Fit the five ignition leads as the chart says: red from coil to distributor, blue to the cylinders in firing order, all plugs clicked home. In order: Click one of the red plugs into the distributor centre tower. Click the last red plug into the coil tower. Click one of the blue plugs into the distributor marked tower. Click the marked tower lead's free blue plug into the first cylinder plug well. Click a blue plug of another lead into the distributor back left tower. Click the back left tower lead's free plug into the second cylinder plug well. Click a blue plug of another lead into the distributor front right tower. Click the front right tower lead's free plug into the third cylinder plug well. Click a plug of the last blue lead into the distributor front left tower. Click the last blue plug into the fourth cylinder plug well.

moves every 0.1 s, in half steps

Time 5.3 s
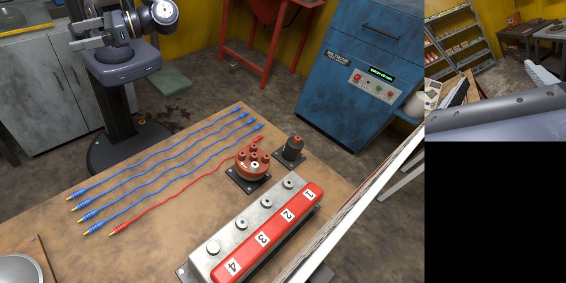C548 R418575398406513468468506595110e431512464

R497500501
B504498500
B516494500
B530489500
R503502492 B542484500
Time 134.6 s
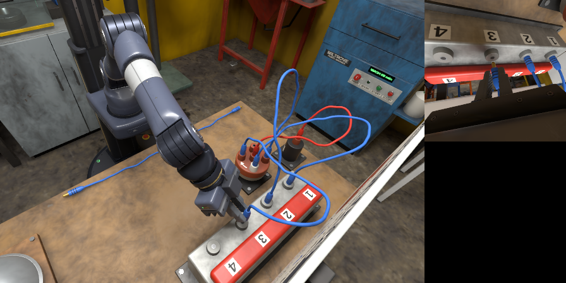C548 R525629310560577478535499594014e451572397

hold
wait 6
R497500501
R496502502498500499500
R496504502
R499504502
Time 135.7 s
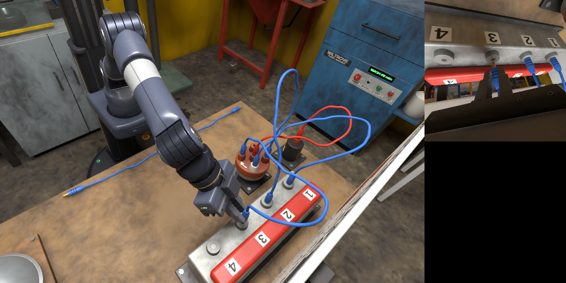C548 R525630310560577478535500594014e451572397

R499508502
R499510502
R499510502
R499510502
R497510501
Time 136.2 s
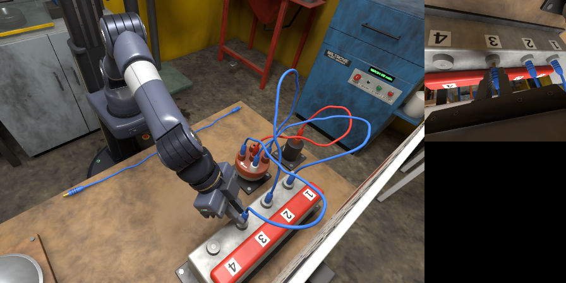C548 R525633310560577478535500594014e451572397

R498514499500500500500
R498514499
R498516499
R498514499
R498518499
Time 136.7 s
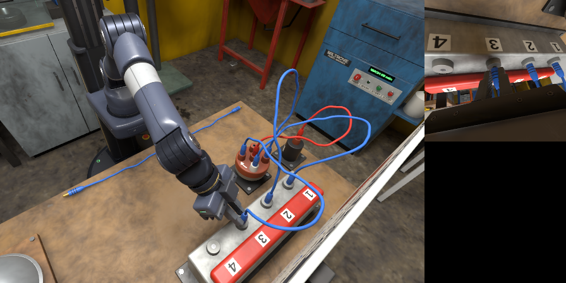C548 R525635310561576478535499594014e451573396

R498522499
R500526500
R500528500
R498528499
R498532499
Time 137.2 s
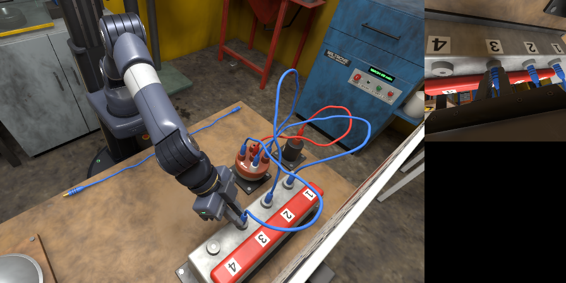C548 R525636310562575477535500594014e451573396

R500500500500500500500
R500500500502500504500
hold
hold
R498502499
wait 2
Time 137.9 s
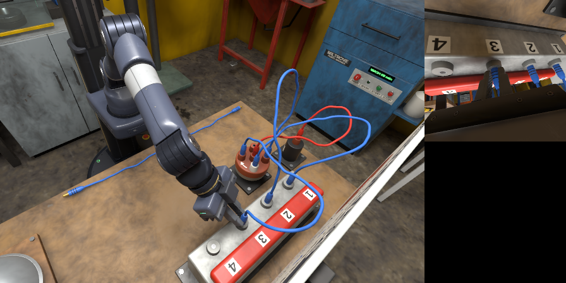C548 R525636310561576478535500594014e451573396

hold
R499498502
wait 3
R497498501500500500514
hold
hold
R499498502
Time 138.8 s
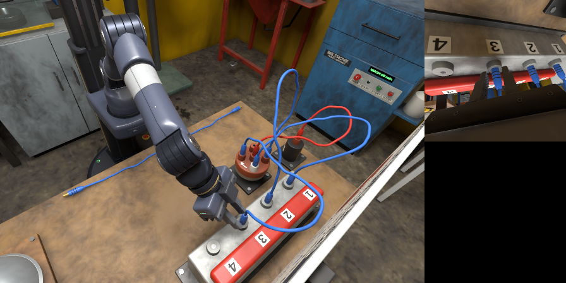C548 R525636310561576478535500594028e451573396

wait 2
R487494506502500501500
R475490513
R469488519
R471488524501502498500
R474488531504504498500
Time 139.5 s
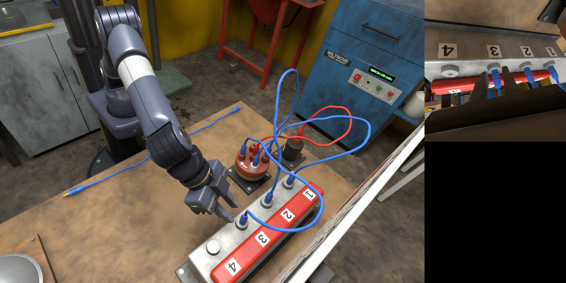C548 R519634314561576478536499593028e448568400

R477488537510506495500
R478490546518512490500
R480490551525518487500
R485492554528520485500
R487494558530518486500
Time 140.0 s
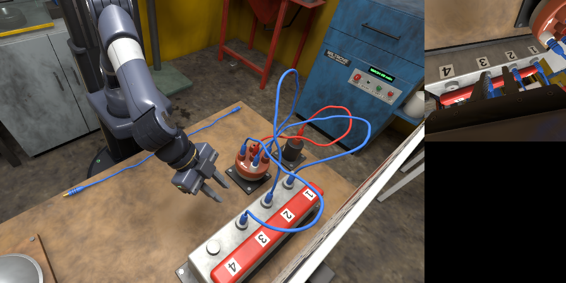C548 R514632326566574483546479586028e442560408

R489496562532518487500
R492496566534518488500
R494496567534516488500
R496496571532516490500
R498498572534516491500
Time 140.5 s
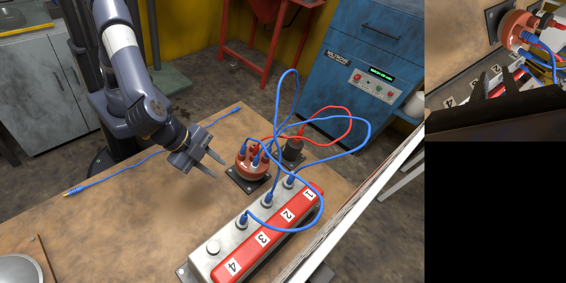C548 R512631344572569493555449566028e438554417

R501500574536514492500
R503502575535514493500
R504502576535514496500
R505502579535514496500
R508502578537514497500
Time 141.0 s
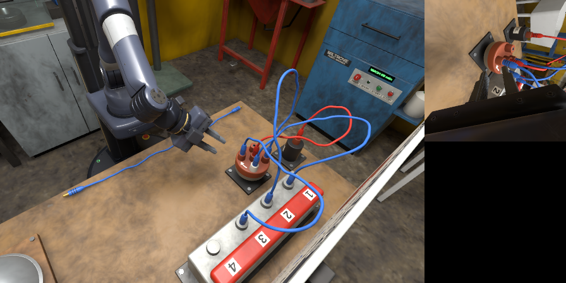C548 R514632365576565505559428537028e436550426

R509502579536514499500
R510504577535512501500
R512506576537512502500
R512506576538512503500
R514508575536512503500
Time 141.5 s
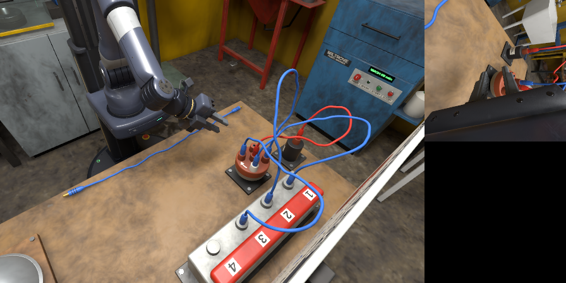C548 R517634386577561517562422502028e435548433

R514508575535512505500
R515508573535512508500
R515510573537510509500
R516512569537510509500
R517512567536512511500
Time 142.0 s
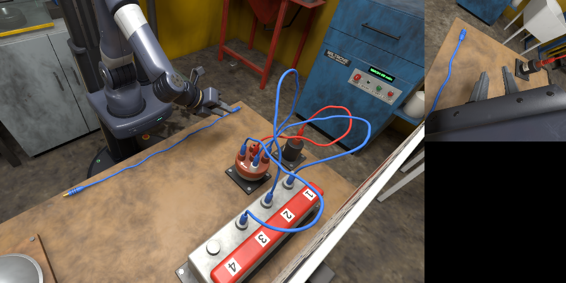C548 R522637406575559529566431469028e436547437

R516514564535512512500
R516514562534510514500
R516516557534510514500
R516518557534510514500
R515522552533510516500
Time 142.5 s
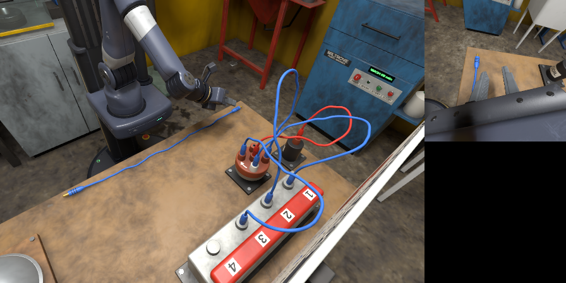C548 R527641423571558540568455443028e440548438

R515522547532512517500
R514524542532512520500
R514526535532510520500
R514530527530510519500
R513532525526508519500
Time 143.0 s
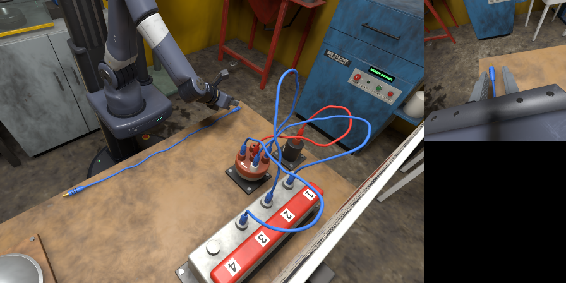C548 R532649434566557550566488426028e449551436

R512532519519506514500
R509530513511504509500
R504518505505502503500
R499506502502502501500
hold
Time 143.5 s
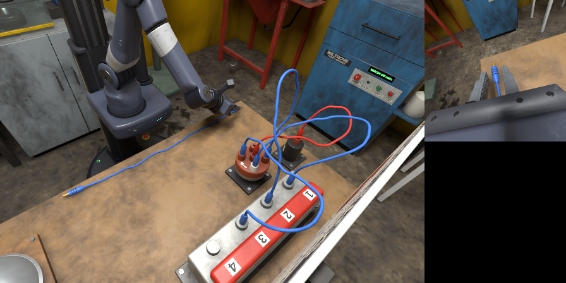C548 R534655437563557553564501423028e455554433

hold
hold
hold
R499498497
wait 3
R502510508
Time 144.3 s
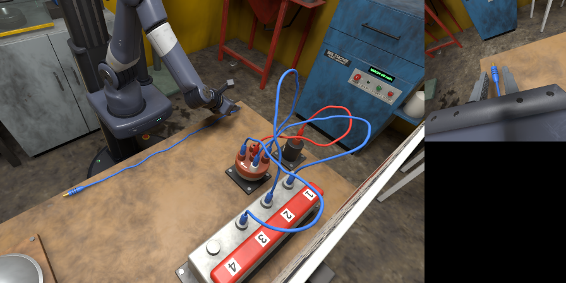C548 R534655437563557553564500423028e455554433

R507520516500498500500
R512530522499498502500
R515534521
R511526516
R506516509
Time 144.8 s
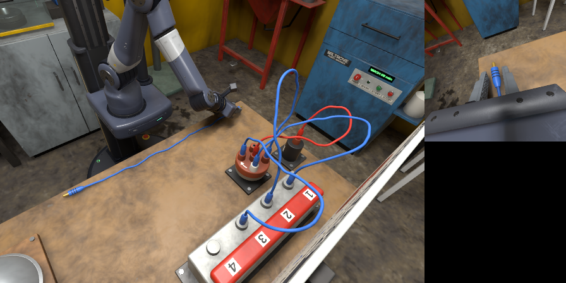C548 R537663442562557553565501424028e462557432

R502506504498500499500
hold
hold
hold
R498498499500500500472
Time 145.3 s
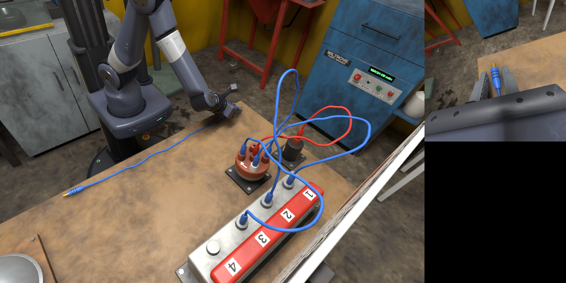C548 R538663442562558553565500424028e463558432

hold
hold
hold
R497500501
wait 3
R498480499
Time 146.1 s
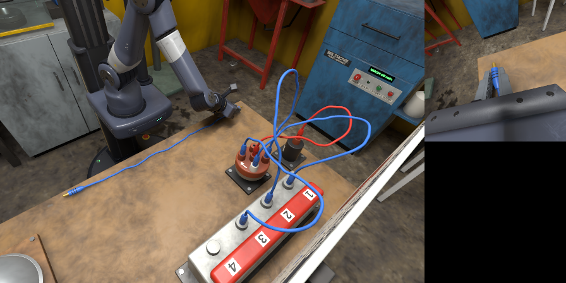C548 R538663442562557553565500424014e463558432

R499460497497500498500
R499450494490500494500
R498450492482502491500
R497450486473502490500
R497452482467502489500
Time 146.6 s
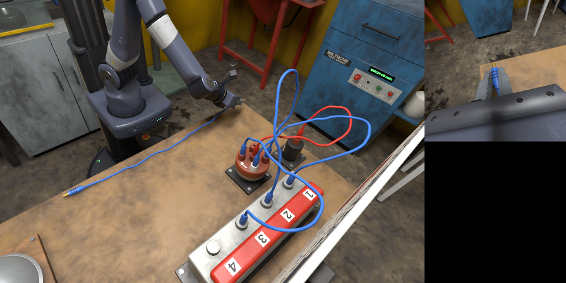C548 R538651440566560544564486424014e451551439

R498456477465500488500
R499460471464500489500
R500462467464500494500
R500464467463500495500
R499468464463500498500
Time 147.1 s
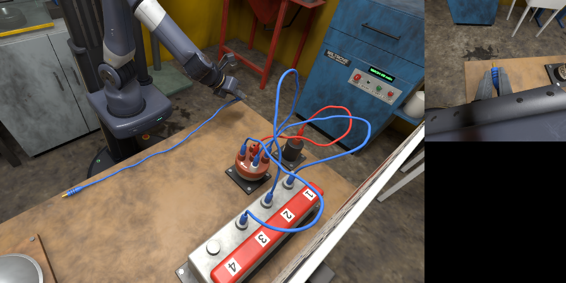C548 R538640432571566523561456434014e439546446

R499470460463498498500
R499472457464498501500
R500472455465498504500
R500476455464496505500
R498478454464496508500
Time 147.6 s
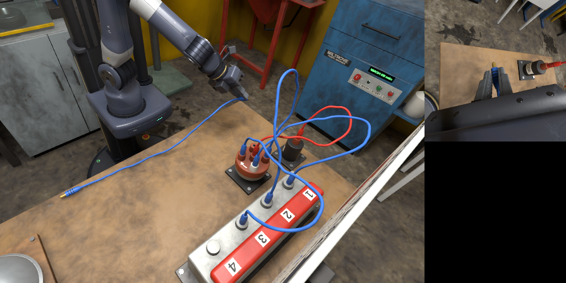C548 R538633420570571500564438455014e433545450

R499480452465496511500
R500482451465496511500
R499484450465496514500
R499484450467494515500
R499486450468494518500
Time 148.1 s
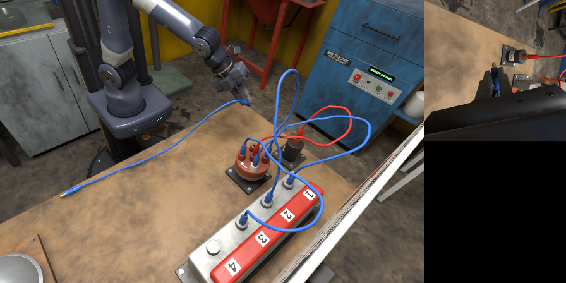C548 R538628407562576479573435479014e433545450

R500488448468494520500
R499488450470492521500
R499490450472492522500
R499492452473492523500
R501494453475492525500
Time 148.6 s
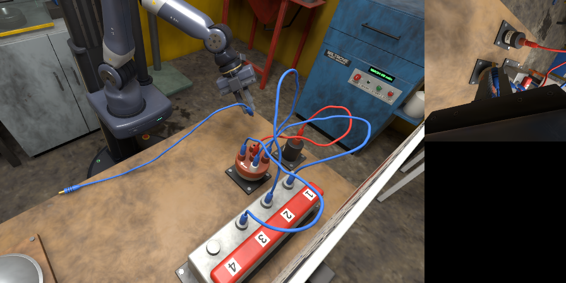C548 R538625393548579462586449501014e439546447

R501496453476492527500
R500498455477490528500
R501500458482490529500
R501502461484490530500
R503506462485490531500
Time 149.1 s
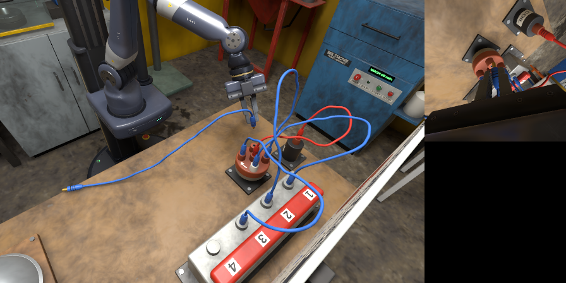C548 R539625381530581450596476517014e449549443

R502508463487490532500
R501510468489492529500
R501514472492492524500
R503514476496494514500
R501514479499498506500
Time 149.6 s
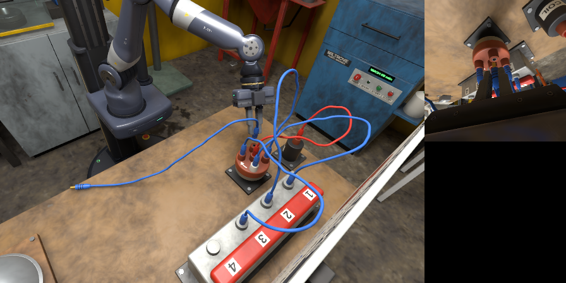C548 R540628373514582445597500525014e459554438

R500508488
hold
hold
hold
hold
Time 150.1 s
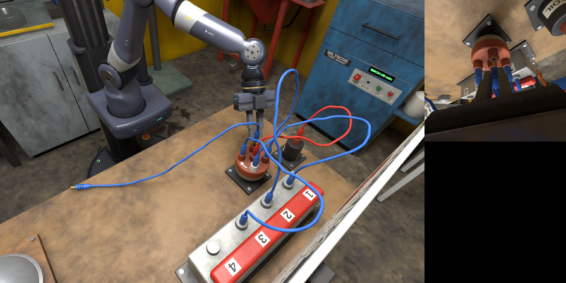C548 R541630371513582444597501525014e460555437

hold
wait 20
R498498499
R498500499498500499500
R501504498
R502506501
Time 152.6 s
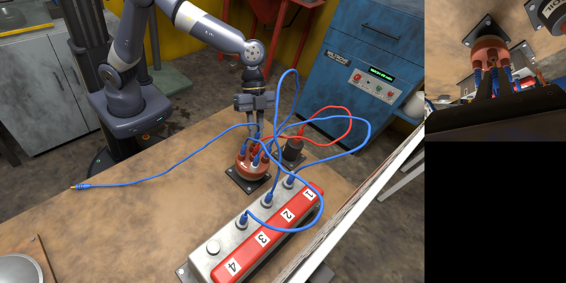C548 R541630371514582444597501525014e460555437

R499508502
R497510501
R498510499
R498510499
R498512499
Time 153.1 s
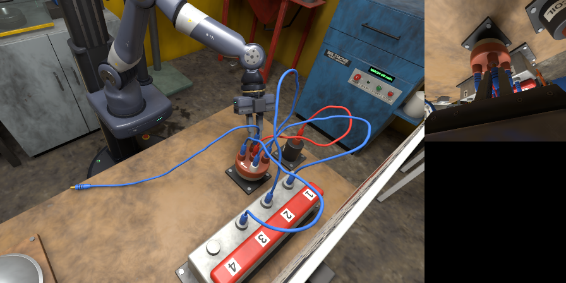C548 R541633371514582444597501525014e461556437

R497512498
R497514498
R497514498
R497516498
R497520498
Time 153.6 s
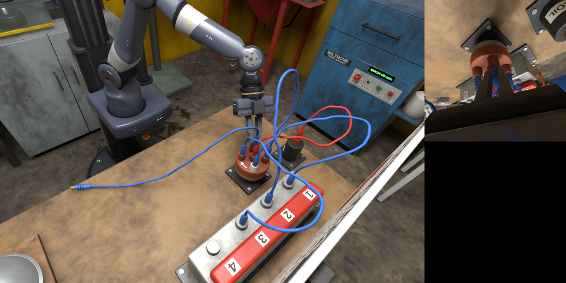C548 R541635371515581443597500525014e462556437

R497524498
R497526498
R497524498
R497530498
R499500497502500501500
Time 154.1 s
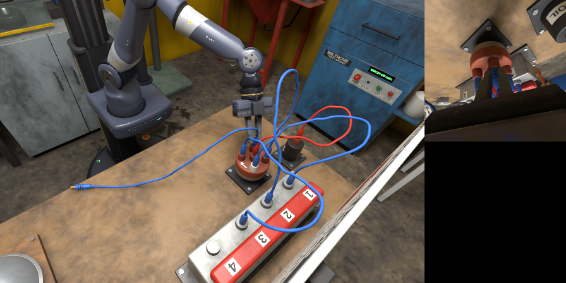C548 R541636371515580442597500526014e462556437

hold
hold
hold
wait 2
R497500498500500500514
hold
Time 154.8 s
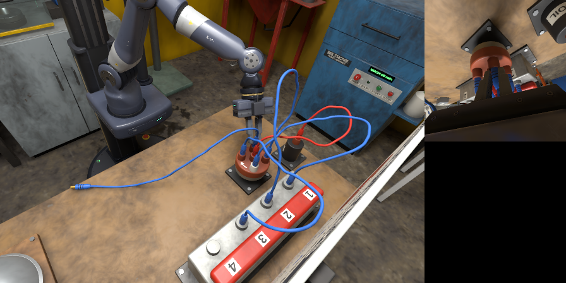C548 R541636371514581443597501526016e462556437

hold
hold
hold
hold
R494494513
R489490526
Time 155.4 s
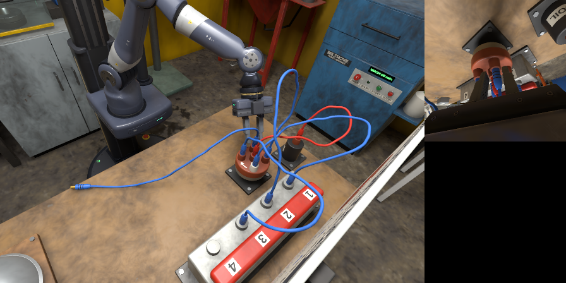C548 R541635373514581443597501526028e461556437

R481488530
R475488529501500503500
R468488525496496510500
R460492522492494516500
R452494517488490523500
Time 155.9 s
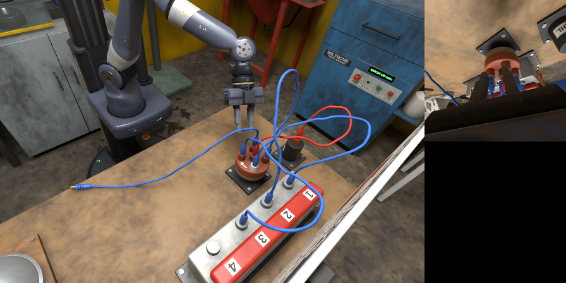C548 R532633380509580440595511529028e456552442

R449494510488488530500
R445494505490488531500
R440496502491488532500
R434496499492488535500
R432498495495490535500
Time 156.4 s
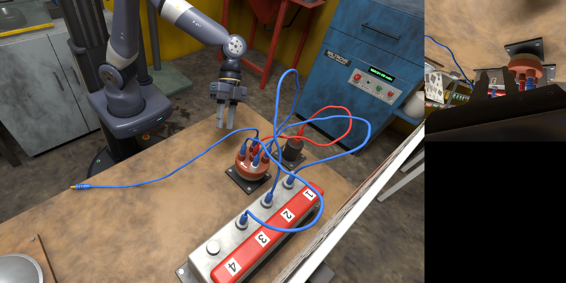C548 R517632381492574433583542537028e451550445

R428498490497492536500
R426498486498492537500
R425500484502492534500
R425500481504492535500
R423500480507492535500
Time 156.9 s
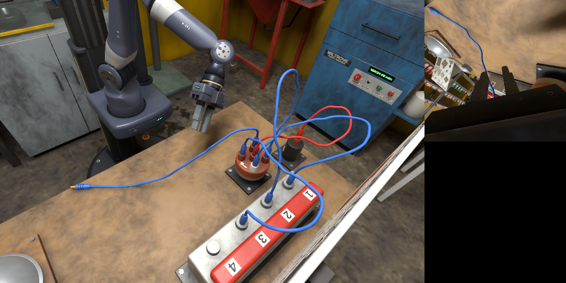C548 R496632377473569433561566544028e446548445

R421502476508494536500
R419504475511494535500
R422504474512494534500
R423504473513496532500
R421506472515496533500
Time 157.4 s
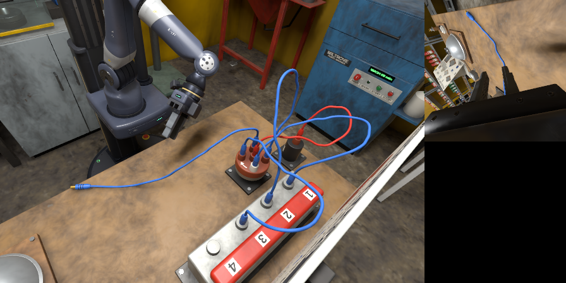C548 R475633370455565438535576555028e442547442

R422506470518494532500
R422506470521496530500
R425508469522496528500
R425510469522496528500
R428510469523496527500
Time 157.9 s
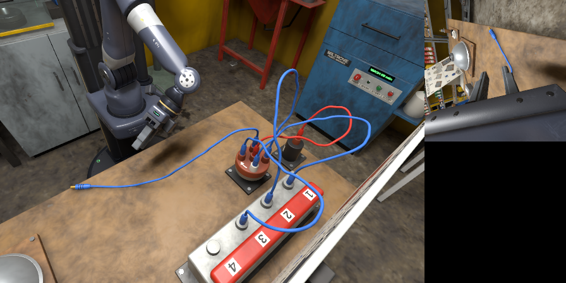C548 R453636361440561449511569571028e441548437

R429512470525498525500
R433512472527498524500
R435514471528496523500
R437516472530496519500
R440518474532498517500
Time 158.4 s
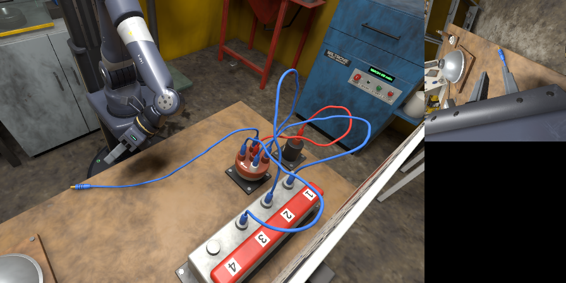C548 R435640353428560464496548588028e441550428

R446518478532498517500
R449520480533498516500
R452522482532498513500
R458526483533498511500
R467528489533498511500
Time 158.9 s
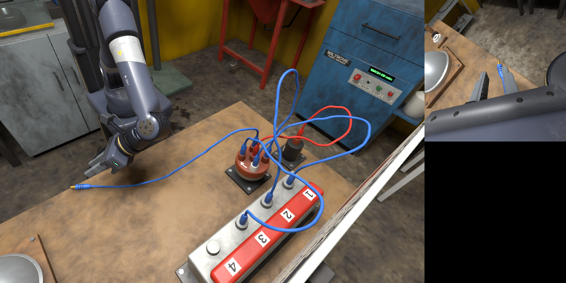C548 R423647348420558482490517598028e441556416

R472530492532498509500
R477532495523498505500
R483530497512498503500
R491518499506500501500
R497504501
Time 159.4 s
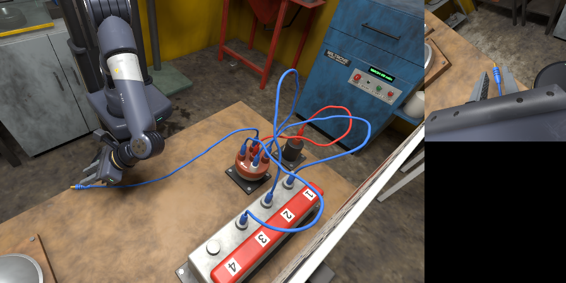C548 R418654347418557491489500599028e442561407

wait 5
R499500502
hold
hold
R493510500
R485524498501498498500
R477534495
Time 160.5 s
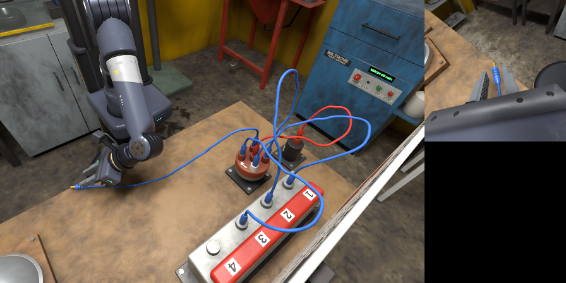C548 R417656346419557490488500599028e442562406

R475536494
R482526496
R488516500
R493506500
hold
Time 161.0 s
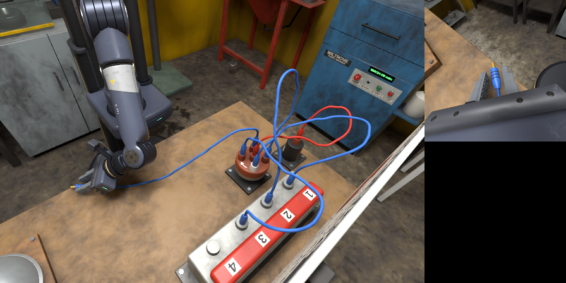C548 R412663345419557490488500599028e441564402

hold
R499500502
R499500502500498500472
hold
hold
hold
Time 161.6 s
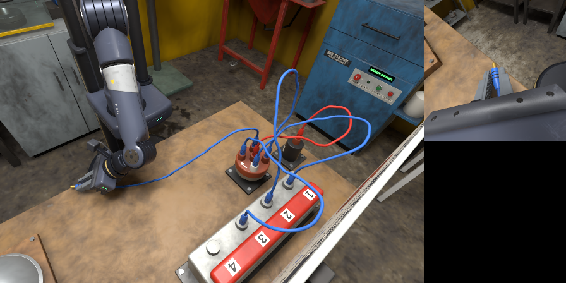C548 R412663345419557489487500599015e441564402

hold
hold
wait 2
R500480500
R503460499497500498500
R507452497489498495500
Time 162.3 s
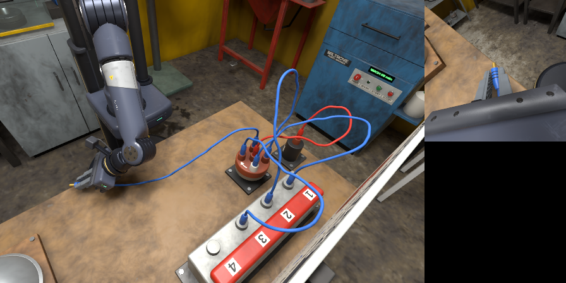C548 R413658345419558489487501599014e440562404

R511452493481496493500
R520452491475494487500
R527452486470492484500
R532456482470492481500
R538460481471492479500
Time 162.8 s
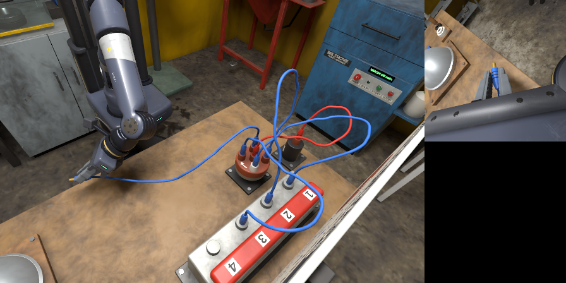C548 R419646342428563470483526595014e436553418

R543464477473492476500
R549466474474492474500
R552468474477494473500
R555470473478494472500
R560472469480494468500
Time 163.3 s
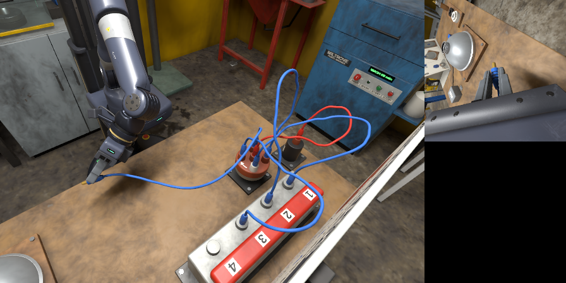C548 R433637335447568450487552584014e434549427

R562474468482494468500
R563476467485494467500
R563476467486496465500
R566478466489496465500
R566480466492496464500
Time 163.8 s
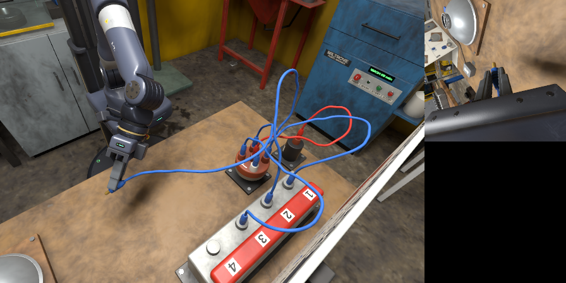C548 R451630326472573438502565576014e433549429

R567484464495496464500
R569484465495496464500
R569486465499496464500
R569486465502498463500
R567490464505498463500
